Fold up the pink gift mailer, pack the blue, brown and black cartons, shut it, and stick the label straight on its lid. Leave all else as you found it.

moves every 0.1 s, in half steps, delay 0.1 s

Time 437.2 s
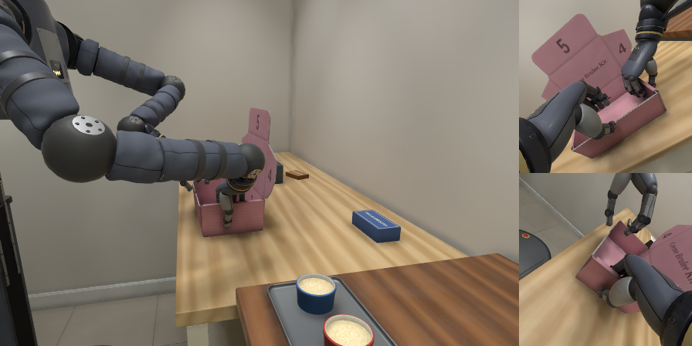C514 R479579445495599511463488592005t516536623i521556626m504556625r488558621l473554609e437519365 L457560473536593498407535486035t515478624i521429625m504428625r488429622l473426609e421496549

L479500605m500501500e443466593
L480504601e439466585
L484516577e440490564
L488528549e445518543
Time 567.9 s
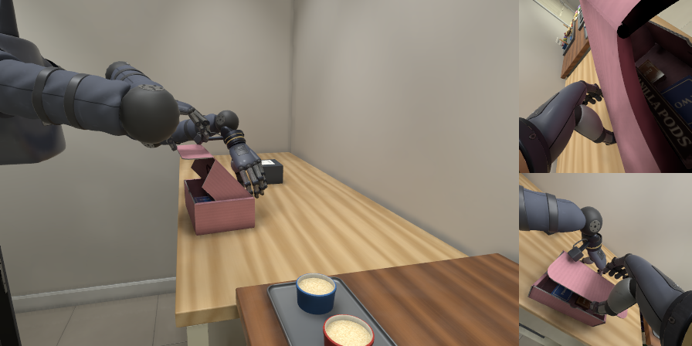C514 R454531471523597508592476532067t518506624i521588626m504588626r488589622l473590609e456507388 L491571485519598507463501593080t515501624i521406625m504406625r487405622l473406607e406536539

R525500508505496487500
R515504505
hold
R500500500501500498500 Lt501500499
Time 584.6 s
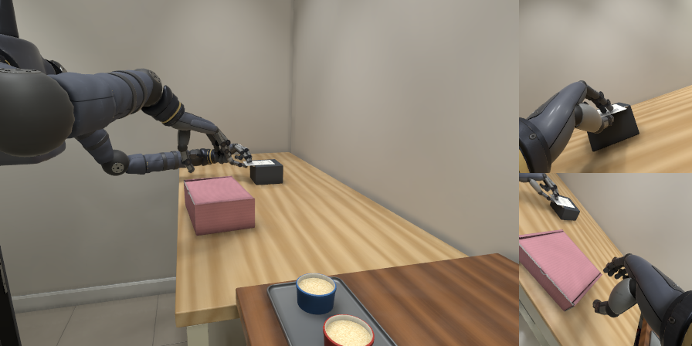C514 R467541443514598511577482561062t515511623i521588625m506587626r488589622l473590609e436505342 L487568569580550467444582487005t515464625i524446626m506441626r490460566l478461560e369563542

Lt500499499i500502499m500502499
Lt500495498i499503498m500504498r500500499l500500499
Lt501491497i498505498m500506498r500500497l501500497
Lt501489497i499503498
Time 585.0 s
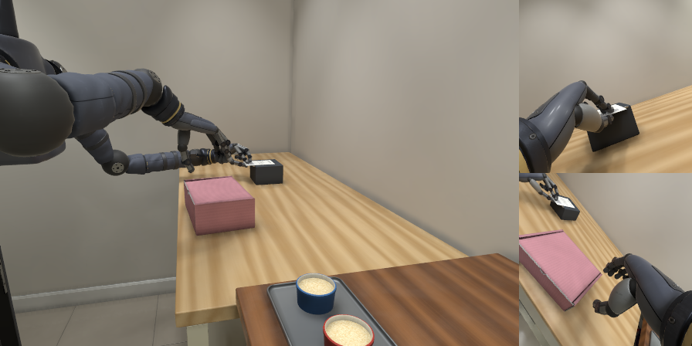C514 R467541443514598511577482561062t515511623i521588625m506587626r488589622l473590609e436505342 L487568569580550467444582487002t515463624i523450625m506442625r490460565l478461559e369562542

L499502502r500500497l501499497
Lr500500497l501499497
Li499503498r500500497
Li499503498r500500497l500500498
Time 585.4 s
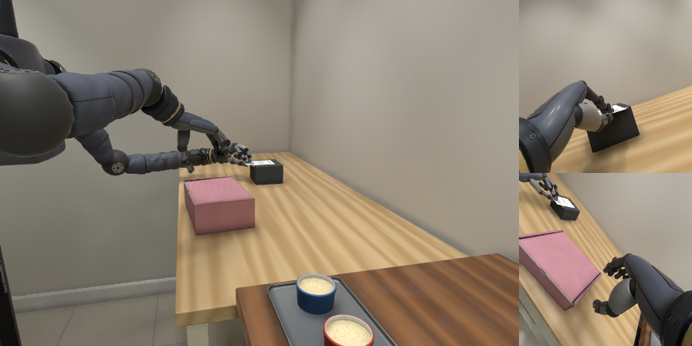C514 R467541443514598511577482561062t515511623i521588625m506587626r488589622l473590609e436505342 L487568569580549467444582487000t515462624i523450625m507443625r490460561l479460555e370562542

hold
L502502501i499503498r500499497l500500498
L504496501
L506486502
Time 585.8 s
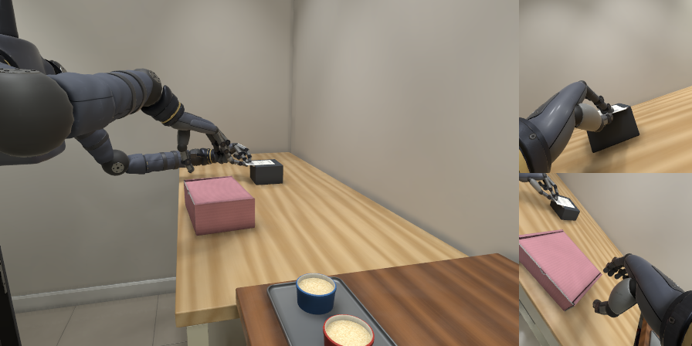C514 R467541443514598511577482561062t515511623i521588625m506587626r488589622l473590609e436505342 L487567569580549467444582487000t515461624i523450625m507444625r490460558l479460553e370562542

L506478502i500502498r500499498l500499499
L506470502i500502498m499500500l500499499
L504464501m500501500r499499499
L496456501
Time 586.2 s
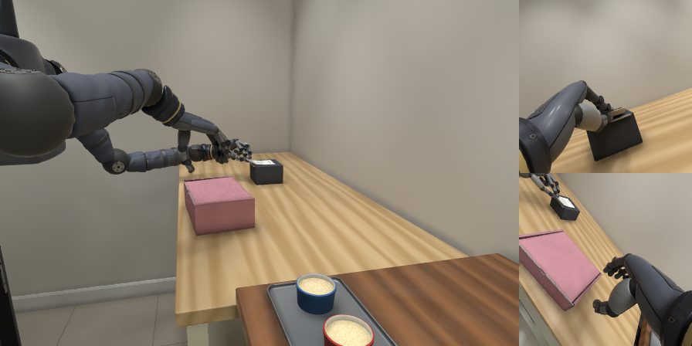C514 R467541443514598511577482561062t515511623i521588625m506587626r488589622l473590609e436505342 L488562569580550467444582487000t515461624i523451625m506446624r490459556l478459551e369561544

L486446497e473492524
L470434494t501496498i500499499m500501499r500498499l500499500e455492533
L455420491r500499500e440488541
L459430490i500499500
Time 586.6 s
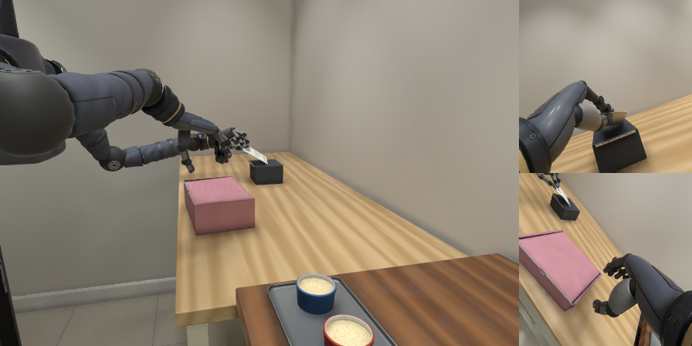C514 R467541443514598511577482561062t515511623i521588625m506587626r488589622l473590609e436505342 L482548568580550467444582487000t514461624i523452625m506446624r490457556l478458551e360559551

L477464492t502494498r500500501
Lt502495499i500498500
R502502501 Li500498500l501501500
hold
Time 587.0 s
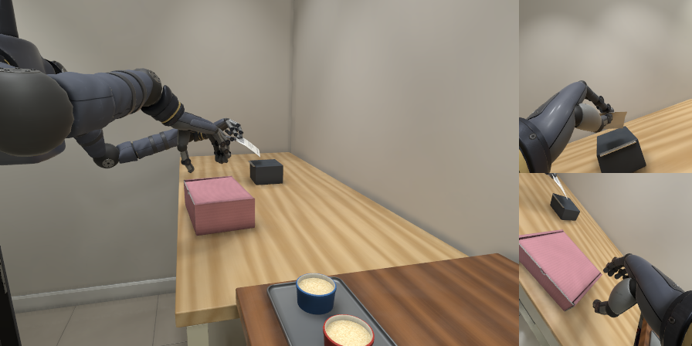C514 R467541443514598511577482561062t515511623i521588625m506587626r488589622l473590609e436505342 L480544567580550467444582487000t515461624i523451625m506446624r490457557l478458552e357558553

Li501499500
R500500500497498501500t500505501i500496500m498496499r500496500l500496500 L494494498
R510504497497486503500t500506501i500488500m498488499r500488500l500489500 L466476488
R521506494495474502500i500488500m499488499r500488500l500489500 L438460472
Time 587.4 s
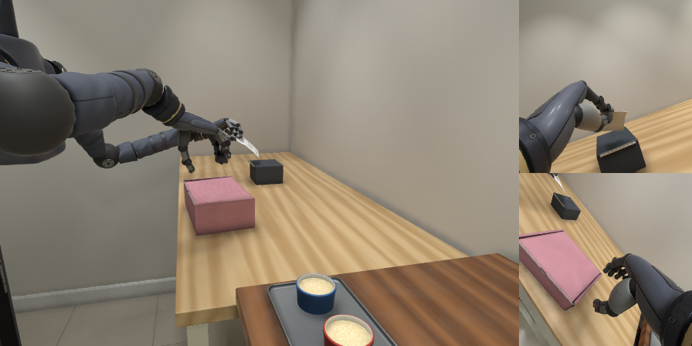C514 R468542443512599510574484565054t515514624i521583625m504583625r488584622l473585609e436504342 L477542566580550467444582487000t515461624i523451625m506446624r490457557l479459552e354558554

R525506494495468502500t500504501i500495500m500495500r500495500l500496500 L440460441500498500500
R523506495495466502500i500496500m500497500r500496500l500497500 L460472412500496500500t502494498m499503499
R525508494494468504500t500503500 L484486399t502495498i500498500m499502499
R527508494494468504500t500505499i500495499m500497499 L497494398501498498500t502494498i500499500m500503499e496524469
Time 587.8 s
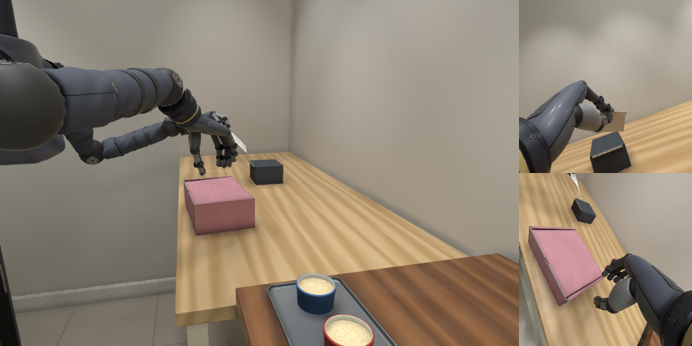C514 R473543442508599508557489581042t515518624i521575625m504575625r488576622l473578609e435503340 L468535550581550469444582486000t515461624i523451625m506446624r490457557l479459552e340555559

R527508496494468504500t500501500i500499500m500499500 L503498398t502493498r500500499e521566412
R525508494495468502500 L502498395500498500500t502495499i500498500m500501499l500499500e534578383
R525506494495466502500 L503498393500496500500e534566376
R525506496494466504500 L503498393500496500500i500499500
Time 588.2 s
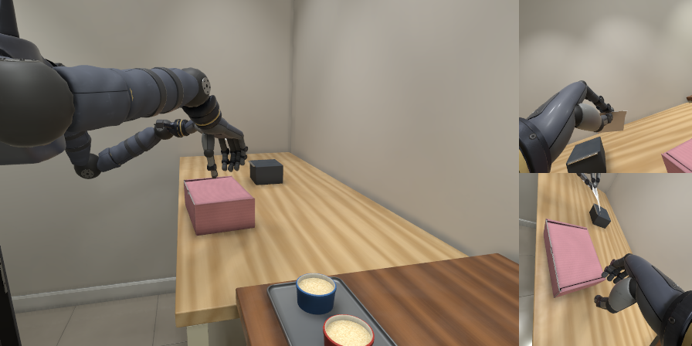C514 R478545441503600506536494593040t515519624i521574625m504574625r488575622l473577609e437502343 L468535528582549471445582485000t515461624i523451625m506446623r490458556l478458551e346569537

R525508496494466504500 L503498393500496500500r500500501l500500501e522536385
R525508496495466502500 L502498395500496500500e513524405
R525508496495466502500 L501498392500496500500e509514423
R525508496492466504500 L501498392502496501500e507510430
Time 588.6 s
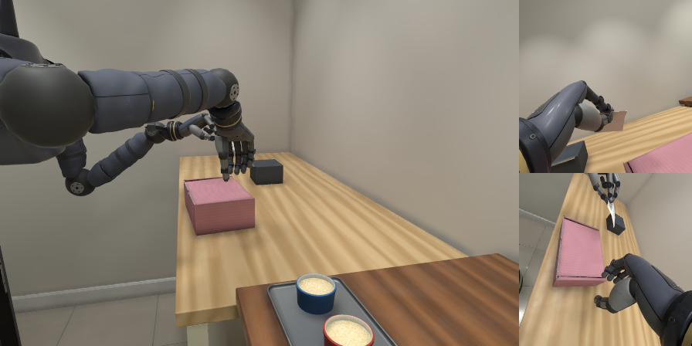C514 R484546440499600502512498599040t515519624i521574625m504574625r488575622l473577609e441503348 L468534505583549473445582483000t515461624i523451625m506446623r490458557l478458552e349575515

R525508496492466504500 L500500394e506506432
R527508496495468502500 L502502395500498500500e502502433
R524508498495468502500 L501522410500496500500e490500450
R522508497494468504500 L501546429e479500470
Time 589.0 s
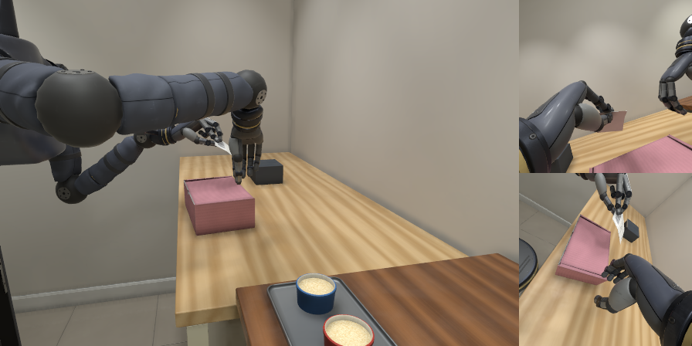C514 R489548439496600497488502599040t515519624i521574625m504574625r488575622l473577609e446504356 L469536483583550476446582482000t515461624i523451625m506446623r490458557l478458552e349576501

R515504499495478502500 L500540458e481500487
R508500501498490499500 L501518485e492500497
Le499500504
R498500499
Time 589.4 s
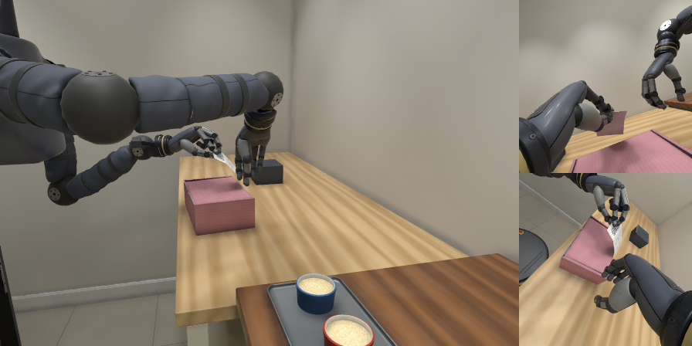C514 R491549438496600495477504597040t515519624i521574625m504574625r488575622l473577609e449504361 L469541478583550476446582482000t515461624i523451625m506446623r490458557l478458552e347576499

hold
L499500502e504502520
Le509502547
Le514498564
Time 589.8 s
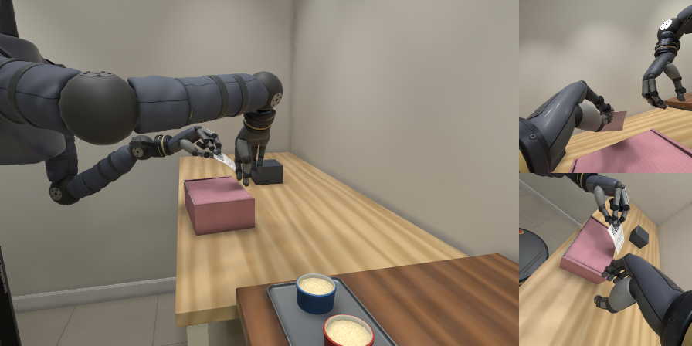C514 R491549438496600495477504597040t515519624i521574625m504574625r488575622l473577609e448505361 L469541478583550476446582482000t515461624i523451625m506446623r490458557l478458552e348576504

Le517494567
Le522492571
Le525488574
Le529482575
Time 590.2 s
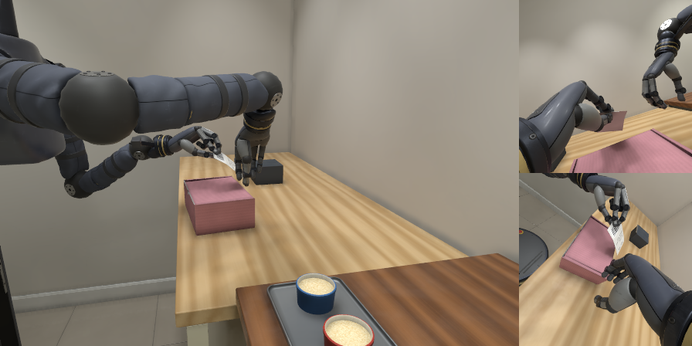C514 R491549438496600495477504597040t515519624i521574625m504574625r488575622l473577609e448505361 L469541478583550476446582482000t515461624i523451625m506446623r490458557l478458552e352574519

Le533476577
L499504502494498498500e521484551
L497508501485494495500e489504494
L494514500477490494500e462518449
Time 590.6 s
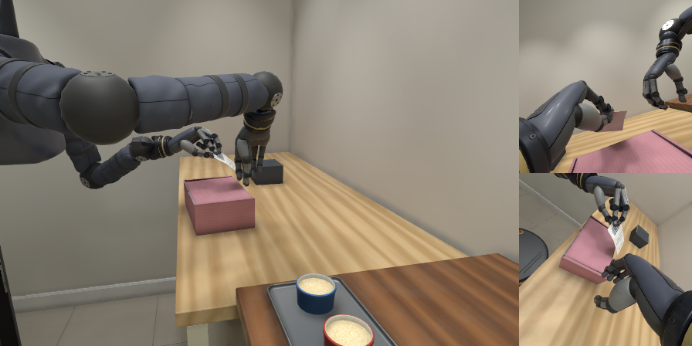C514 R491549439496600495477504597040t515519624i521574625m504574625r488575622l473577609e448505361 L469542478585547475448582477000t515461624i523451625m506446623r490458557l478458552e355572528

L489520501473488493500e455518440
L480532497477490494500e452512456
L463550490487494495500e441506474
L462550487t501496499e446502490
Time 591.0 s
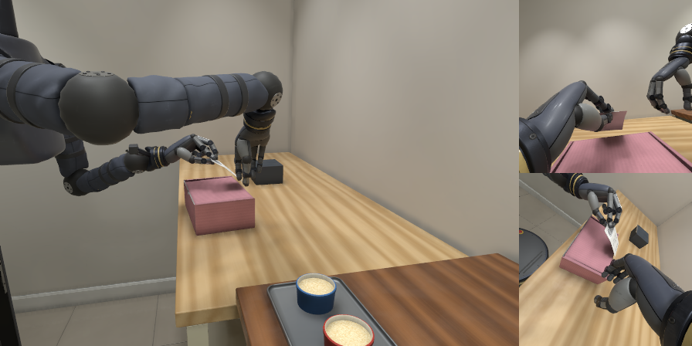C514 R491549438496600495477504597040t515519624i521574625m504574625r488575622l473577609e448505361 L464549477588539474453579461000t515461624i523451625m506446623r490458557l478458552e344575518

L477528492
hold
hold
hold
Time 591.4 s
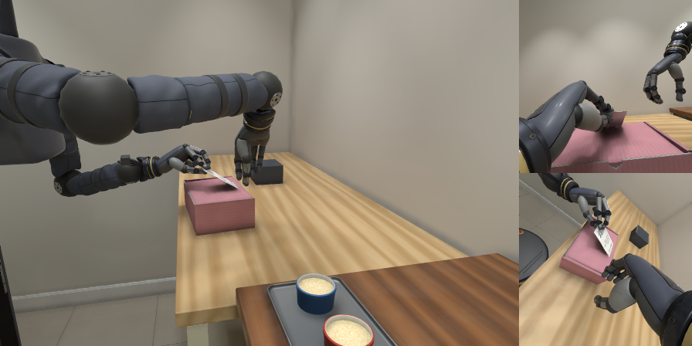C514 R491549438496600495477504597040t515519624i521574625m504574625r488575622l473577609e448505361 L462552476588539475454579460000t515461624i523451625m506446623r490458557l478458552e341575518

hold
R486504535 L496504499
R474510571e516500535 L493510496498500499500
R466514588 L491516497
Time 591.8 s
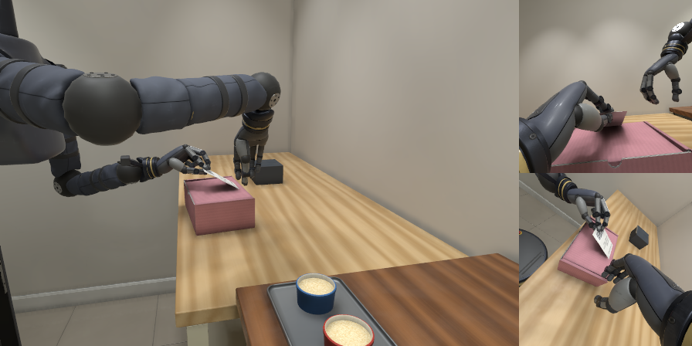C514 R488550445496600495477504597040t515519624i521574625m504574625r488575622l473577609e450505364 L461553475588539474454579460000t515461624i523451625m506446623r490458557l478458552e340575517

R468512588 L490520499
R467512586 L491526497
R468512582 L493528496
R473516567 L496518499
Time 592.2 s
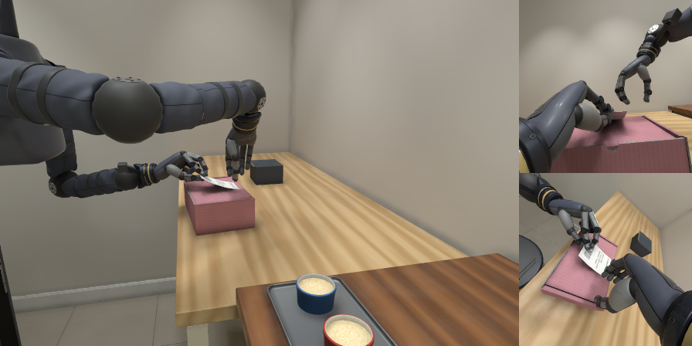C514 R481553464496600495477504597040t515519624i521574625m504574625r488575622l473577609e453507375 L459558475589539474454579460000t515461624i523451625m506446623r490458557l478458552e336575516

R480520552e507506536
R485520537e504502525 L500502500
R488518528
R493512515
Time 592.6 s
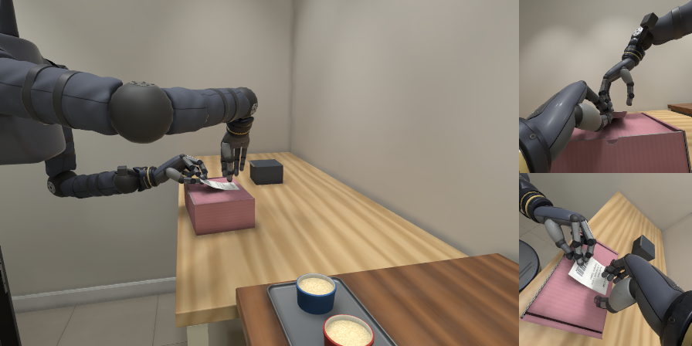C514 R478557473496600495477504597040t515519624i521574625m504574625r488575622l473577609e455508381 L459559475589539474454579460000t515461624i523451625m506446623r490458557l478458552e336575516

hold
hold
hold
R498508499
R500518500
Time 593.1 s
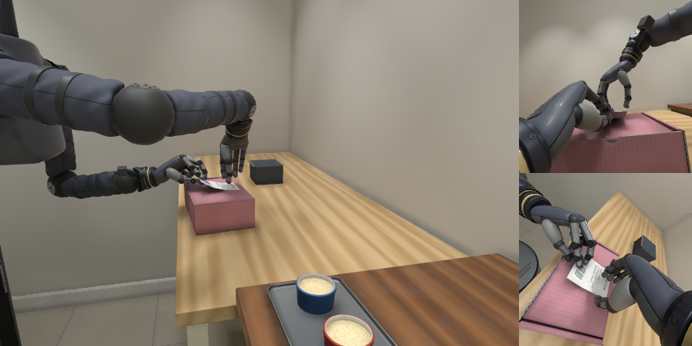C514 R477558473496600495477504597040t515519624i521574625m504574625r488575622l473577609e454508382 L459559475589539474454579460000t515461624i523451625m506446623r490458557l478458552e336575516

R500524500
R500522500
R501518498
R501516498
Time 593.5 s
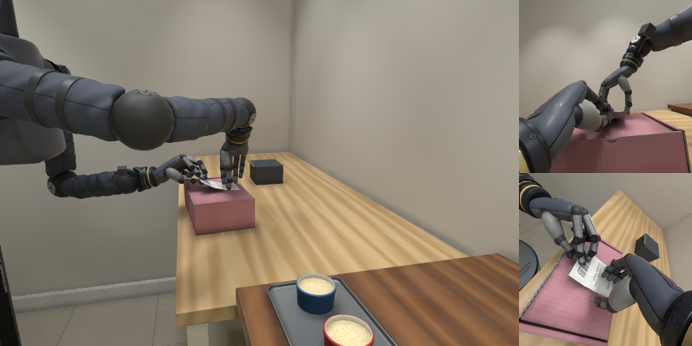C514 R477563473496600495477504597040t515519624i521574625m504574625r488575622l473577609e454511382 L459559475589539474454579460000t515461624i523451625m506446623r490458557l478458552e336575516

R501516498
R501516496
R501516496 Lt502494499i501500500m500503500
Rm500501501 Lt502493498m500504499
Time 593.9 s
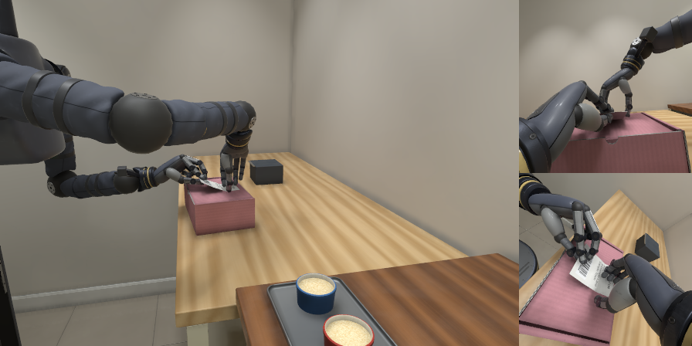C514 R477564474496600496477503597039t515519624i521573625m504573624r488575622l473577609e454512382 L459559475589539474454579460000t514461624i523451625m506446624r490458557l478458552e336574516

Lt502494498m500503499r500500499
Ri500502501m499502502 L500500500
Lt501495499
Rm499503502 Lt500498500m500501500r500500501
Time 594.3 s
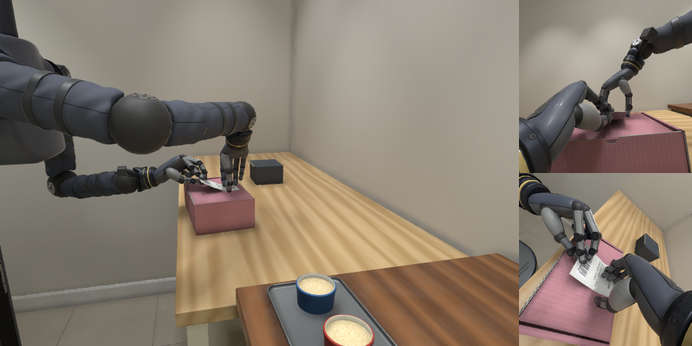C514 R477563474496600497477503597039t515519624i521573626m504573625r488575622l473577609e454512382 L459559475589539474454579460000t514461624i524451625m506446624r490458557l478458552e336575516

Lt500501500i500499500m500499500
Rm499503502 Lt500502500i500497501m500497500
Ri501503500 Lt501503500i501495501m500496500
Rm499504502 Lt501504500i500493501m500495500
